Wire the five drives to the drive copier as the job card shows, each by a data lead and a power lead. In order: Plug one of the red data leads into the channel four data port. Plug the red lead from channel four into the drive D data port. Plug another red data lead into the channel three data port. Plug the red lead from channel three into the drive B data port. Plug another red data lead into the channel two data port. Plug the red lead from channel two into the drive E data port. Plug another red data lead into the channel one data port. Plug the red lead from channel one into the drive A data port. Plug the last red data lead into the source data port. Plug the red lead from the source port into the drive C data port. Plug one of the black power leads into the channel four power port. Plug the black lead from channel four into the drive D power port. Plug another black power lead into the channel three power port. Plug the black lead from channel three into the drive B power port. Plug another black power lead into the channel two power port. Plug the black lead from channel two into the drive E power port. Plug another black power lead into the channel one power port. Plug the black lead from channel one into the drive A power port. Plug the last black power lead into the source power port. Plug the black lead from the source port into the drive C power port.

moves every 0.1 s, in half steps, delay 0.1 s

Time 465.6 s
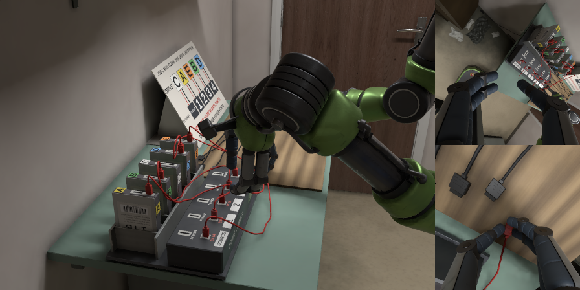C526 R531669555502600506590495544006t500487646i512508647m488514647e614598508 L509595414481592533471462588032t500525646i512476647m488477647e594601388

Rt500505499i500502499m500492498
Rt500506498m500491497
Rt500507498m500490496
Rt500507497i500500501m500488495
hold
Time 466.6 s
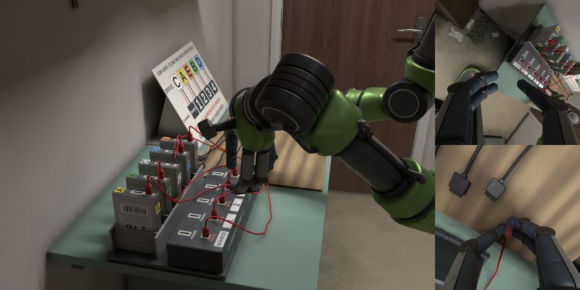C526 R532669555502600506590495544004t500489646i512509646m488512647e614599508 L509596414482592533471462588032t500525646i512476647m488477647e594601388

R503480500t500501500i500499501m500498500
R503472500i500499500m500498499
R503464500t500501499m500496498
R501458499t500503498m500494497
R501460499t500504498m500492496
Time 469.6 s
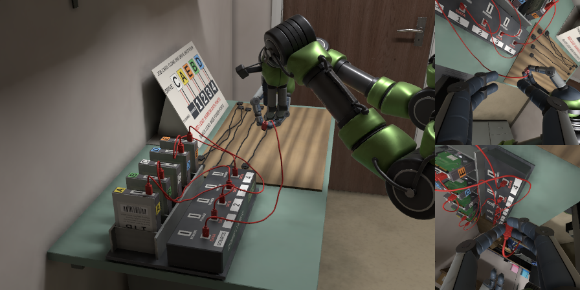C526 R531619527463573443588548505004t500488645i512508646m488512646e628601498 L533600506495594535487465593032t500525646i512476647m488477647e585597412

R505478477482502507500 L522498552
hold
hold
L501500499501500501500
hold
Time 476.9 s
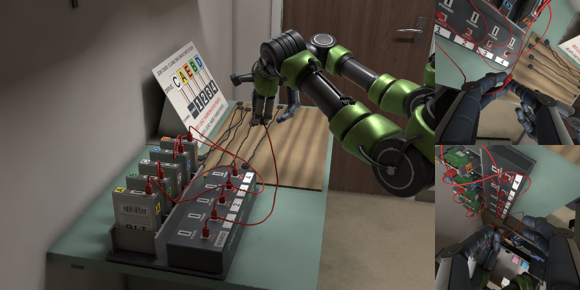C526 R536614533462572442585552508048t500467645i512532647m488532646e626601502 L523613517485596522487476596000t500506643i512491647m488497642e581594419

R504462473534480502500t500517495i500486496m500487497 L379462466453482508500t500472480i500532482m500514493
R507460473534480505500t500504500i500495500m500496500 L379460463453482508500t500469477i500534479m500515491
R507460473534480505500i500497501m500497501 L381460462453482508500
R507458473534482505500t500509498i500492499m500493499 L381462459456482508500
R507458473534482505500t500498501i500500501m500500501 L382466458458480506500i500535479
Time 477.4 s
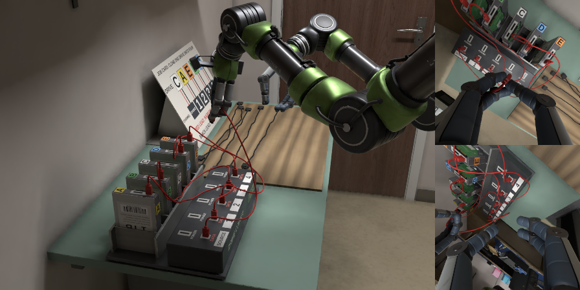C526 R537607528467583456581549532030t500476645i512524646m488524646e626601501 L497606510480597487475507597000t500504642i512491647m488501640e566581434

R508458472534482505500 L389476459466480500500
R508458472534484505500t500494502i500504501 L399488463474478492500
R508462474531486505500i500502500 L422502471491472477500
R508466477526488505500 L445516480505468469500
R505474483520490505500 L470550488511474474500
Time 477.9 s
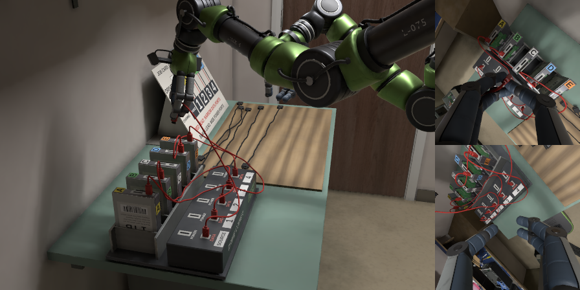C526 R538599524468591473575542551031t500475645i512523647m488523647e626601500 L477604503489594466462527588000t500504642i512491647m488501640e550564444

R506480489516492504500 L487584493
R504486490 L500600494
R504490493507496501500 L503594497
R504492493504498501500 L503578497
R503494494504498501500 L503560497
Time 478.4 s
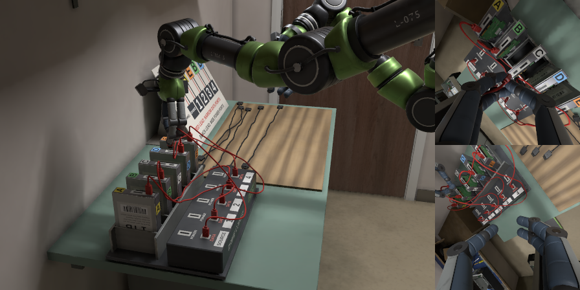C526 R538596522467592479571539559031t500475645i512524647m488523647e625601500 L474620502501595470456528586000t500504642i512491647m488501640e544558444

L503538497
hold
hold
hold
hold
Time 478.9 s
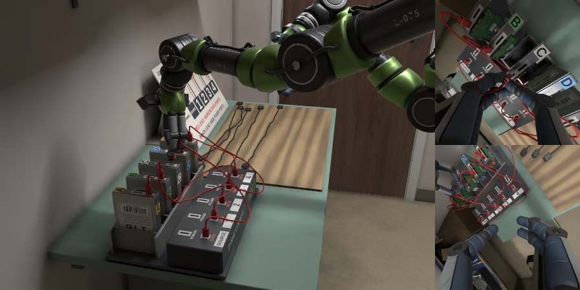C526 R538596522467592480571538560031t500475645i512524647m488523647e626601500 L474627502501595470456527586000t500504642i512491647m488501640e544557444

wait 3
L501496496
hold
R503498497
hold
hold
L503502497506500500500
L501504499513500498500
L501508499516500498500
L501506499518500498500
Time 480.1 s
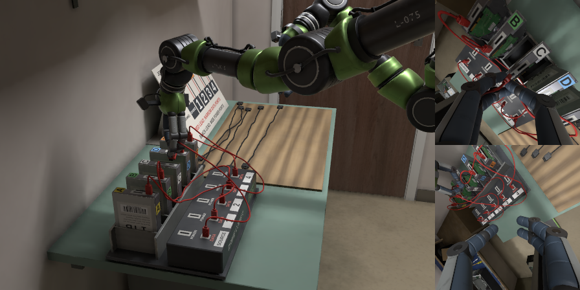C526 R539596522467592480571538560031t500475645i512524647m488523647e626601500 L474627502501596472456525586000t500504642i512491647m488501640e544558443

L503508497
L503508497
L503508497
L503508497
hold
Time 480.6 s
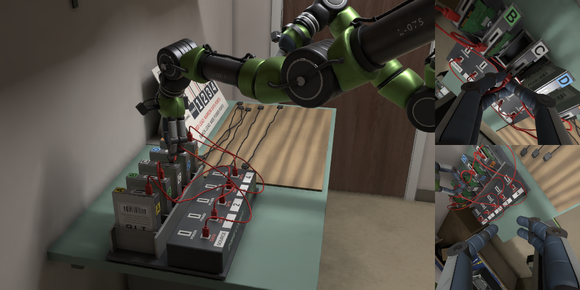C526 R539596522467592480571538560031t500475645i512524647m488523647e626601500 L474629502502598480457519588000t500504642i512491647m488501640e545562440

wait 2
L501500496
L503502497
hold
L503502497
hold
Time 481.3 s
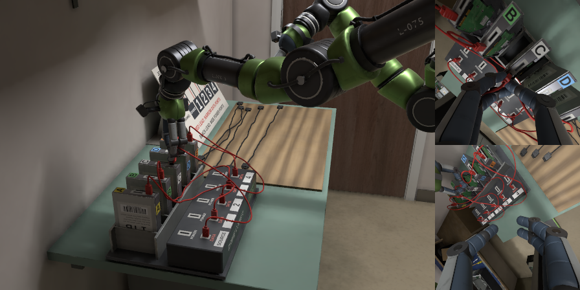C526 R539596522467592480571538560031t500475645i512524647m488523647e626601500 L474630502502598480457519588000t500504642i512491647m488501640e545562440

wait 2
L501502496
L501506496
L501510496
L504512496
L504514496
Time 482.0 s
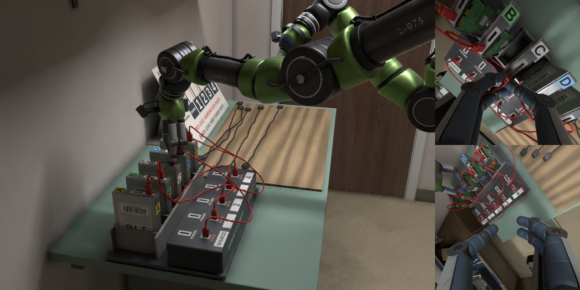C526 R539596522467592480571538560031t500475645i512524647m488523647e626601500 L474630503501598480456518588000t500504642i512490647m488501640e545561440

L504518496
L503520494
L503522494
L504524493
L504522493
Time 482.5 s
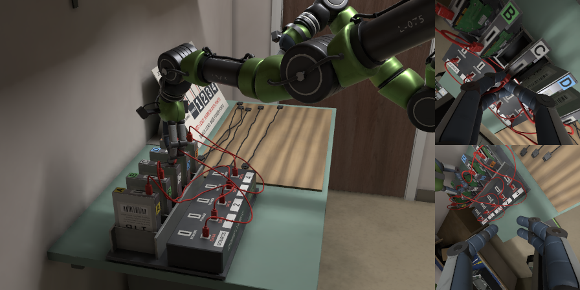C526 R539596522466592480571538560031t500475645i512524647m488523647e625601500 L474631503501598480456518588000t500503641i512490648m488501640e544560441

hold
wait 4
R497498497
hold
hold
hold
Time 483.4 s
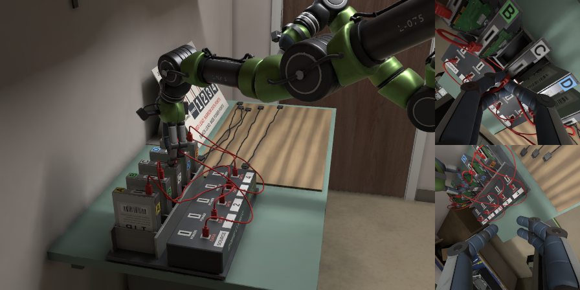C526 R539595522467592480571538560031t500475645i512524647m488523647e625601500 L474632503501598480456518588000t500503641i512490648m488501640e544560441

hold
L504510493
L504504493
L504496493
L504492493
L504492493
hold
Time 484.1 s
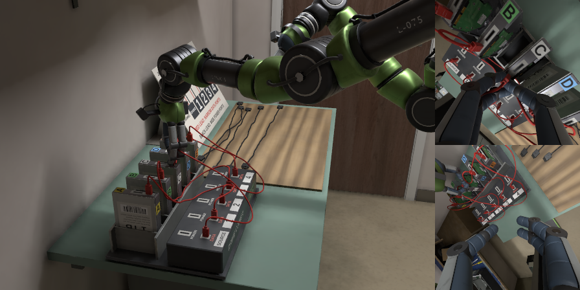C526 R538596522467592480571538560031t500475645i512524647m488523647e625601500 L474632503502598480457519588000t500503641i512490648m488501640e545561441

hold
hold
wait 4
R504498496
R506498494
hold
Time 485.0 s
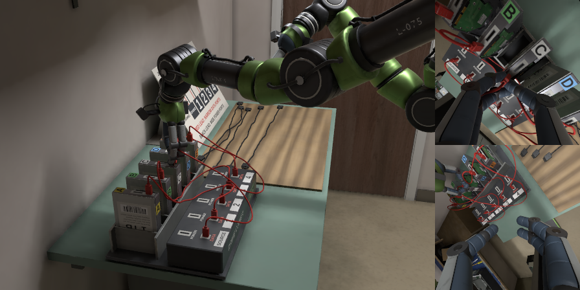C526 R538596522467592480571538560031t500475645i512524647m488523647e626601500 L474632503502598480457519588000t500503641i512490648m488501640e545562440

hold
hold
Lt500472479i500535479m500513493
L503496494t500483489i500523487m500503498
Lt500509501i500498497m500482505
Lt500528504i500479499m500471506
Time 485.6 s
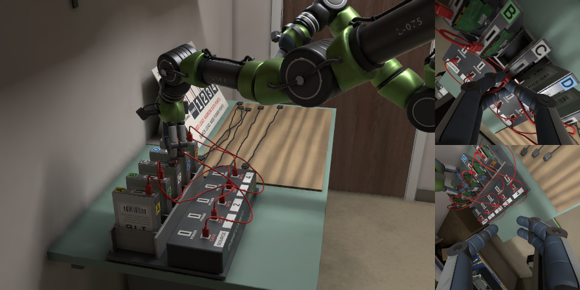C526 R539595522467592480571538560031t500475645i512524647m488523647e626601500 L474632502502598480457519588000t500504641i512490648m488500640e545562440

Lt500532504i500475499m500469506
L503496497t500529502i500478500m500475503
L503488497t500519500i500491500m500486501
L504476499t500512500i500498500m500496500
L503466497t500505500m500501500
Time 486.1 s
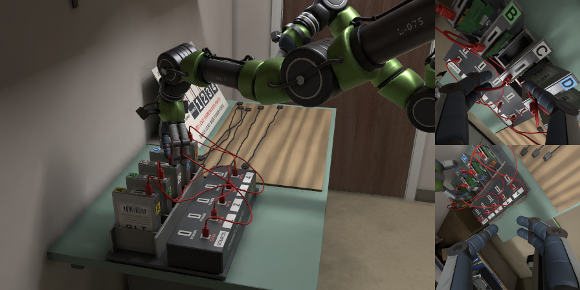C526 R539596522467592480571538560031t500475645i512524647m488523647e626601500 L474630502502598480457519588060t500543645i512466646m488465647e545562440

L503456497t500501500i500501500
R500498489 L503434497t500497500
R495498479500500497500 L503408497t500495500
R491500469 L503386497t500494500
R488500458499498496500 L503378491501500501500t500494500
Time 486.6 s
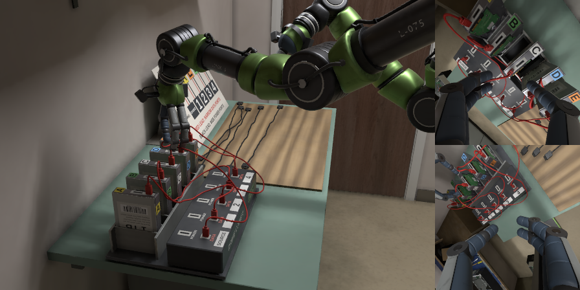C526 R538596520467592480571538560031t500475645i512524647m488523647e626601500 L474619502501598480457518588057t500541645i512467646m488467647e546563440

R481500437498498493500 L500396469503498506500t500495500
R473500413497498492500 L495424439504494507500t500496500
R467500396497498492500 L493460407506486506500
R466500389498498493500 L493484381507480501500
R467500390499500496500 L494498369506476497500
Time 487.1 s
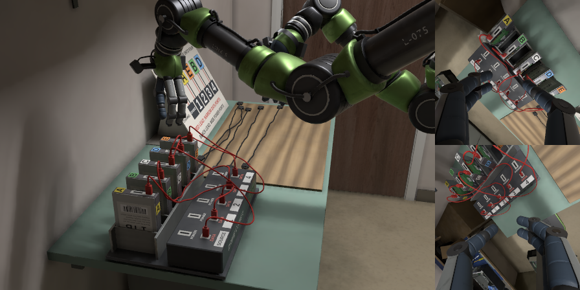C526 R532596503473594479572534560031t500475645i512524647m488524647e624601498 L473602491499599484451514586051t500534645i512467646m488467647e547570432

R470500393 L497504363506474497500
R473498399 L498504364503474497500
R475498400 L500506363504472499500
R476498401501500504500 L501504364504472499500
R476498401 L502504363504470501500
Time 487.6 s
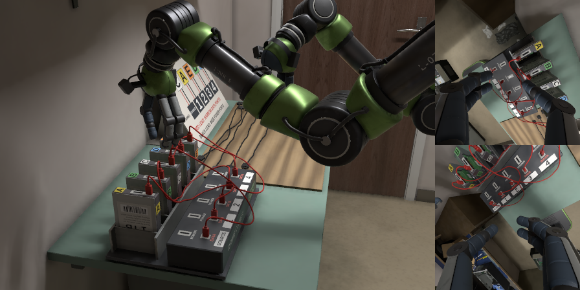C526 R527596485474594479573534560031t500475645i512524647m488524647e623601497 L472603466502599488437511577051t500534645i512467646m488467647e550579421

R477498403502502507500 L504502364506470503500
R480496406502502510500 L504502367506468506500
R483498414503502511500 L505502380506468506500
R486498425502500510500 L507500398506468506500
R492498451502500507500 L508500432
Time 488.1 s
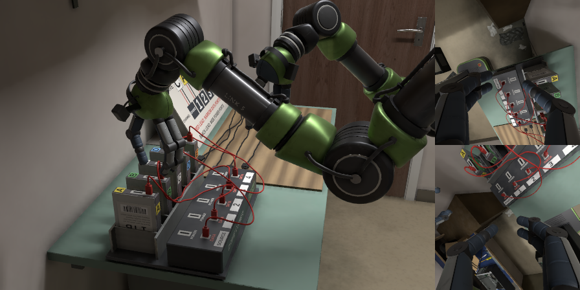C526 R521596464469593481571536560031t500475645i512524647m488524647e622600494 L472604438502600493420505560051t500534645i512467646m488467647e557588405

L504500465501488501500
hold
hold
L503498500
hold
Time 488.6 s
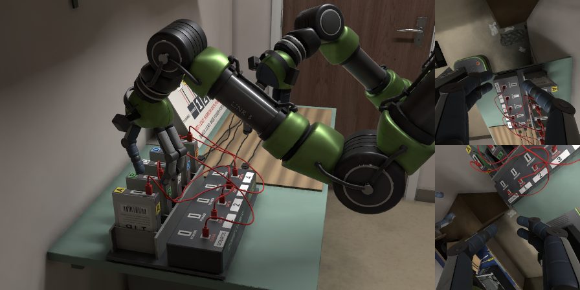C526 R521596461467593481571537560031t500475645i512524647m488524647e621600494 L472604433502600494417505556051t500534645i512467646m488467647e558589403

hold
hold
R501498501 L504498501
hold
hold
hold
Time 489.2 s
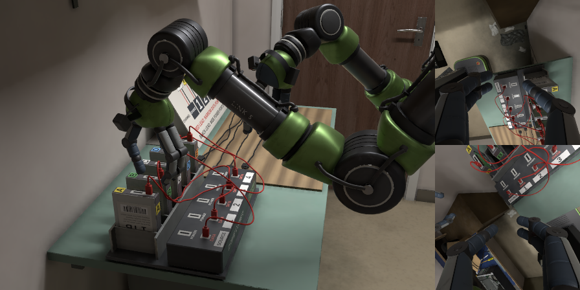C526 R521596461467593481571537560031t500475645i512524647m488524647e621600494 L473604433502600494417505556051t500534645i512467646m488467647e558589403

hold
hold
B500496500
B500489500
B500481500
B500474500
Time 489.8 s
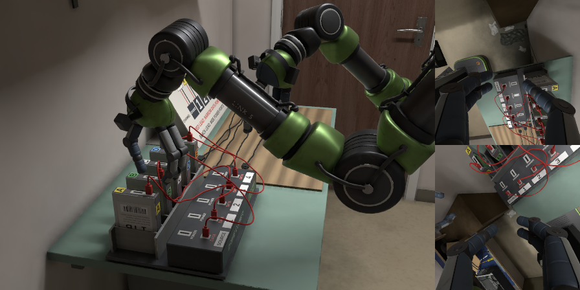C526 R521596464467593482571537560031t500475645i512524647m488524647e622600498 L474604436502600495417504556051t500534645i512467646m488467647e560589407

B500467500
L504498507 B500460500
B500454500
B500448500
B500443500
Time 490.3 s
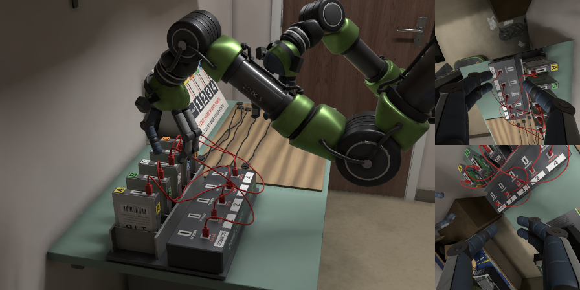C526 R527596484467593481571537560031t500475645i512524647m488524647e627600513 L479604456502600494417505556051t500534645i512467646m488467647e564589423

B500439500
B500436500
B500433500
B500431500
B500429500
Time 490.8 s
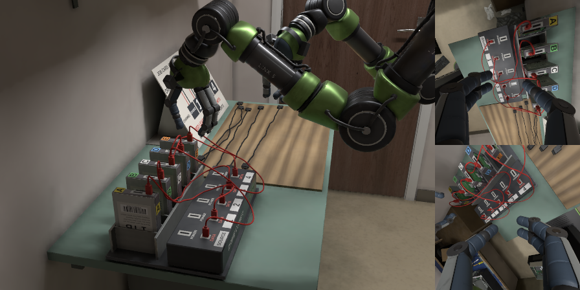C526 R536596517467593481571537560031t500475645i512524647m488524647e636600545 L488604488502600494417505556051t500534645i512467646m488467647e573589455

B500429500
B500430500
B500432500
B500434501
B500438501
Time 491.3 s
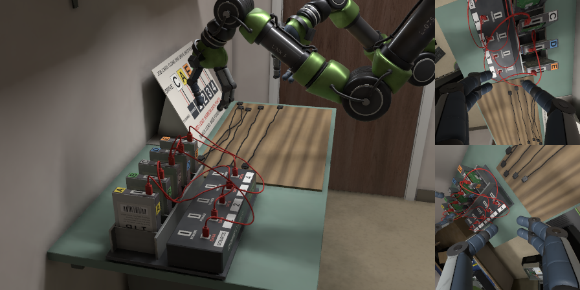C526 R547596556467593481571537560031t500475645i512524647m488524647e647600588 L499604528502600494417505556051t500534645i512467646m488467647e585589498

B500442500
B500446499
B500451500
B500457500
B499464500
